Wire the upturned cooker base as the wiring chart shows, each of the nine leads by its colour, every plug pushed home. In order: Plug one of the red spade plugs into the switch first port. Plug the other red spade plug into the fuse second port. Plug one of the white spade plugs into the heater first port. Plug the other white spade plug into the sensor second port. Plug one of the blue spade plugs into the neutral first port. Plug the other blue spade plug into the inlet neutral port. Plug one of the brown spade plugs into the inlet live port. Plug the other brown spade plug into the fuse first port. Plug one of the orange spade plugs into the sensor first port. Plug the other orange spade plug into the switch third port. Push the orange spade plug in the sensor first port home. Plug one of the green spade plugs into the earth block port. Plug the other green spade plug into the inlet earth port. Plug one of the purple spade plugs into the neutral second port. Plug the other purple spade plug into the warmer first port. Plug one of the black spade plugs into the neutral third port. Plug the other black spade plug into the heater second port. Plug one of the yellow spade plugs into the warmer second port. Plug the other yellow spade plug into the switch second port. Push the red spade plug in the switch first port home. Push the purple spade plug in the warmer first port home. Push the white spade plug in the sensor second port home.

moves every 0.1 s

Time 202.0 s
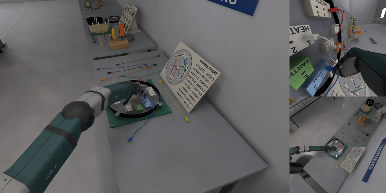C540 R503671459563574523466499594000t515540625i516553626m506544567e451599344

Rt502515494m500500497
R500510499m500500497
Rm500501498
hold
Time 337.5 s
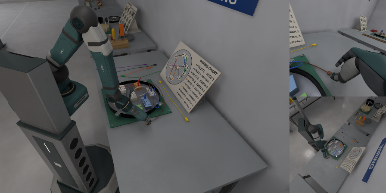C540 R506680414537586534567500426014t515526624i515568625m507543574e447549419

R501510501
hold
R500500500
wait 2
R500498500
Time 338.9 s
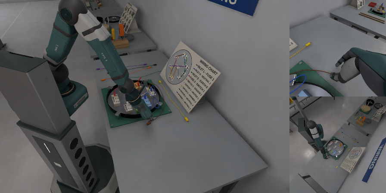C540 R510671414520584550540539417014t515526624i515568625m507543574e438542422

R505494499514524528500
R503494499511524529500
R502495499509524529500
R502495499506525530500
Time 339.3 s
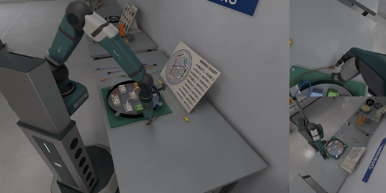C540 R511668415507580560491560421014t515526624i515568625m507543574e445547421

R502495498503525531500
R501495498501524532500
R502495498498523532500
R503495497496522532500
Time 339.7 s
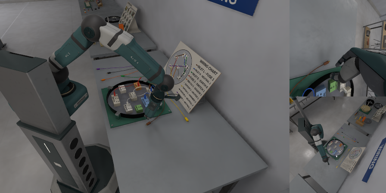C540 R511665414494579561440546434014t515526624i515568625m507543574e457559419

R505496496493521533500
R506497495492519532500
R506498495492514527500
R504499496494509520500
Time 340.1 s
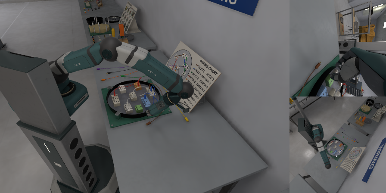C540 R513663412475579556413507451014t515526624i515568625m507543574e470579416

R502500498497505511500
hold
hold
hold
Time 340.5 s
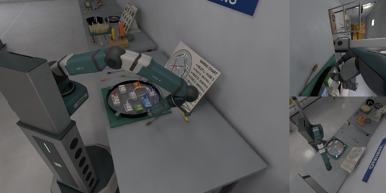C540 R513663411470578555411497455014t515526624i515568625m507543574e473586416

R500501500500500500500
hold
hold
R497501501503497493500
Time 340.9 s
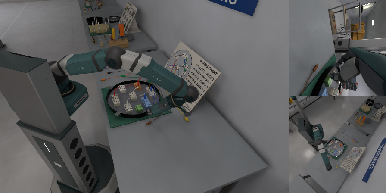C540 R513663411470578555411498455014t515526624i515568625m507543574e473586416

R494502502506493485500
R492502503508488476500
R492504504509483469500
R494504504508479466500
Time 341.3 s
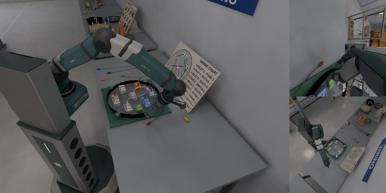C540 R511665413487579560427534440014t515526624i515568625m507543574e464568417

R495504504506477466500
R497504503503476467500
R498504503500475467500
R498504502497475468500
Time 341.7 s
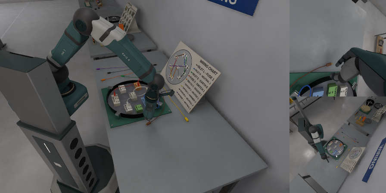C540 R510667414503579561475560424014t515526624i515568625m507543574e449551419

R498504501494475469500
R497505500491474469500
R496505500488474470500
R494505499485475471500
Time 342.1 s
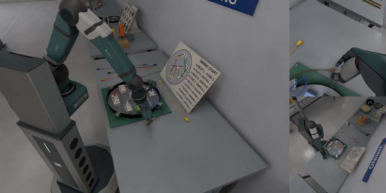C540 R509669414516583553529548417014t515526624i515568625m507543574e439543422

R493505499483477472500
R490506498481479473500
R489509499480481475500
R492517501484487482500
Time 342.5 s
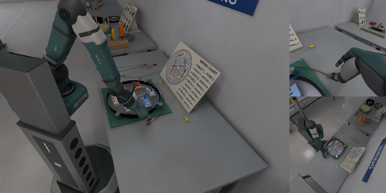C540 R506672413533587537564508423014t515526624i515568625m507543574e438542421

R497525503490492489500
R501526503496496495500
R502521502
R502512501
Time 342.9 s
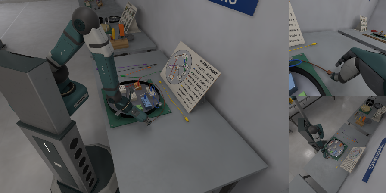C540 R506681413537587533568500427014t515526624i515568625m507543574e449550419

hold
hold
hold
hold
R502505502501501499500t500503500i500498500
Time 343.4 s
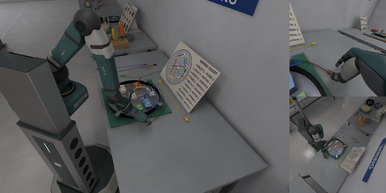C540 R506682413537587534568500426014t515526624i515568625m507543574e450551419

R505510505502501497500t501507499i501494499m500500499
R506514506503501497500t500502500i500498500m499500500
R505515505503501497500t500506499i500494499m500500499
R502513503t499500500i500499500m500500501
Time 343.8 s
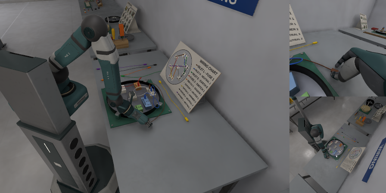C540 R508688416541584536566500425006t515532624i515563625m506543573e456557419

R501510501t500505499i501495499m500500499
R500506500500500500500t500497501i500503501m500500501
Rt499496501i499503501
R500505500t498495501i499504501
Rt497494502i498505501
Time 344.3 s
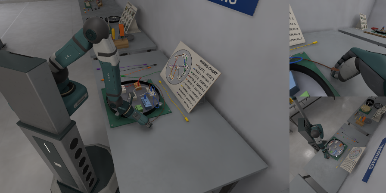C540 R508688416542583536566499425005t517533623i516562625m506543574e457559418

Rt498500501i499499501
Rt498501501i499498501
Rt498503500i500496500
Rt499504500i501494500
Rt499505500i501493500
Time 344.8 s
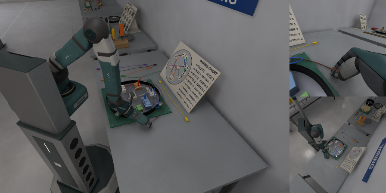C540 R509688416542583536566499425003t517533625i516560626m506543574e457559418

Rt498501500i500496500
Rt499505498i501495497m500500499
Rt499510497i501491496m500500497
Rt500513496i502488495
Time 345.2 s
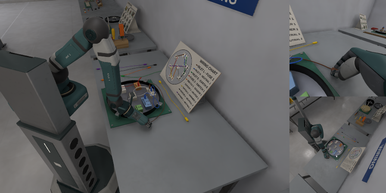C540 R508688416542583536566499425001t517534624i516558626m506543573e457559418

Rt499512496m500500497
Ri502488496m500500497
Rm500500497
hold
Rm500500497
R500503500
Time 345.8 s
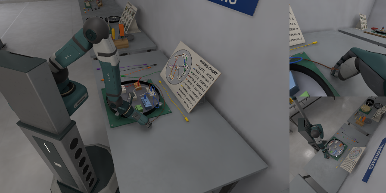C540 R508688416542583536566499425001t518535624i517558625m507544567e457559418

R500500500
R499495499m500500497
R498490497500501500500
R494491489500503500500t500508498i500492498m500500497
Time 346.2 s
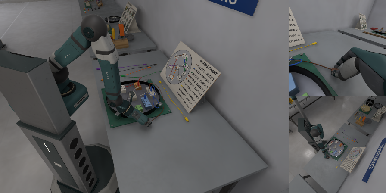C540 R508686415542584536565500424001t515535624i517558625m507544564e455557418

R491496482500505500500t501505499i500495499m500501499
R492504484500504500500m500501500
R495508490500503500500m500501502
R498507496m500500502
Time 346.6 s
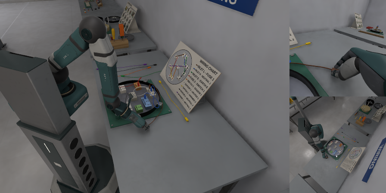C540 R505687409543584534561500421002t515534624i516558626m507545565e455557415

R499503498
hold
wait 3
Rt501503499i500497499
Rt499500500i500499500
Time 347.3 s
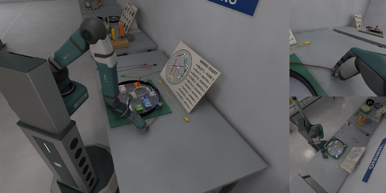C540 R505688409543584533561500421002t515534624i516558626m507544565e455558415

Rt500498500i500502500
Rt500496500i500504500
Rt500491500i499510499m500500502
Rt500493500i499508500m500499505
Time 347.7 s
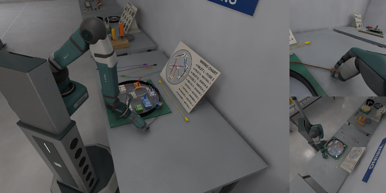C540 R505688409543584533561500421008t515530625i516562626m507544566e455558415

Rt500497500m500499505
Ri500501500m500500505
Rm500499503
Rm500500502
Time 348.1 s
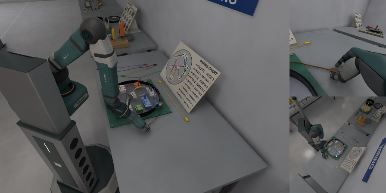C540 R505688409543584533561500421013t515527625i515567626m507543572e455558415

Rm499500502
R500499500
R500495500
R500488500
R500478500i500499500
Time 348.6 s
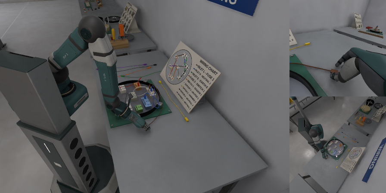C540 R505685409543584533561500421014t515527625i515567626m506543574e453556415

R501466500
R501464500
R500470500
R500482500
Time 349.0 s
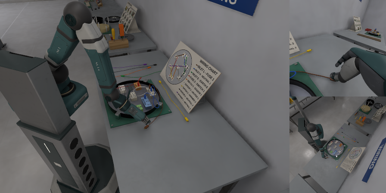C540 R505672409544584533561500421013t515527625i515567626m506543574e442545419

R501492500
hold
hold
hold
hold
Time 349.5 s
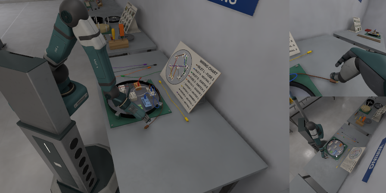C540 R505670409543584533561500421013t515527625i515567626m506543574e440543419

R500498501496495505500
R501496502492489511500
R501494504488481517500
R500492504485475522500
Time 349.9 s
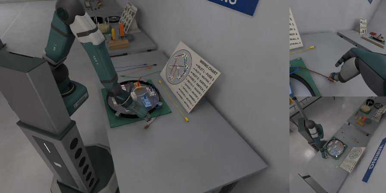C540 R505669409527592530572501430013t515527625i515567626m506543574e436541421

R498492504485471524500
R496492504487470524500
R495493504489468523500
R495493503490467523500
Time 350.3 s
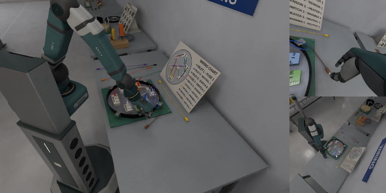C540 R502667410485598513592519465013t515527625i515567626m506543574e432539423

R494494502492466522500
R494494501494466522500
R494494501497465521500
R495495501499465521500
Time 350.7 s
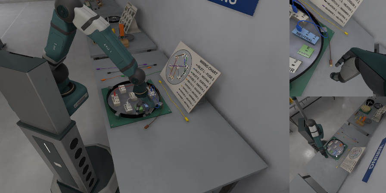C540 R498664410455589489589545507013t515527625i515567626m506543574e436541423

R496495500501464520500
R497495499503464520500
R499495499505464519500
R500495499507464519500
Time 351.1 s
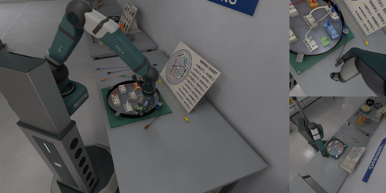C540 R497661409444576466558565549013t515527625i515567626m506543574e444546423

R502495499510465518500
R503495499512465518500
R505494499514466518500
R507494500516467517500
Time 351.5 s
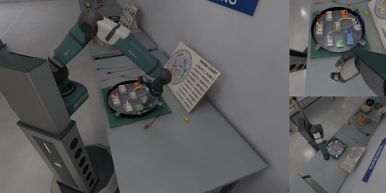C540 R498658407448569450509563577013t515527625i515567626m506543574e454554422

R509494501518468517500
R510494503520469517500
R512493504522470517500
R513493505523472516500
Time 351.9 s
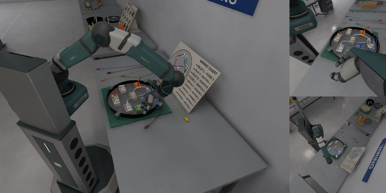C540 R502655408455572447460536584013t515527625i515567626m506543574e464566422

R511495505520478513500
R508497504515485510500
R504498503508492506500
hold
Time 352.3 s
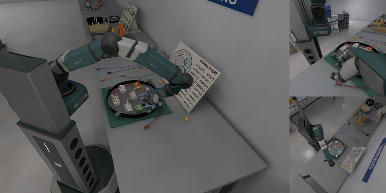C540 R506654409456577454437510577013t515527625i515567626m506543574e469575423

hold
hold
hold
R504512504500499501500
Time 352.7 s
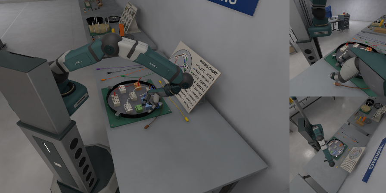C540 R506654409456577454436510577013t515527625i515567626m506543574e469575423

R509525507500498503500
R514540512500497506500
R516549514500497507500
R509550511500497506500
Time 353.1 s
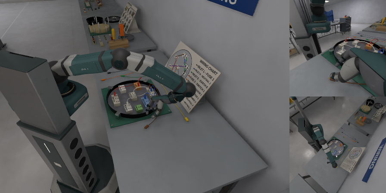C540 R511671414451573452433504574013t515527625i515567626m506543574e476593426

R501544505500499505500
R496532500500500503500
R495522498500500502500
R497511499
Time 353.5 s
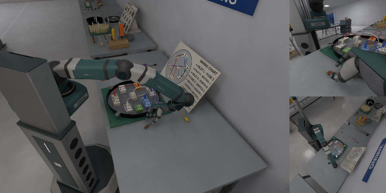C540 R510683414448571452433500574013t515527625i515567626m506543574e479607426

hold
R500500500500500500500
hold
hold
hold
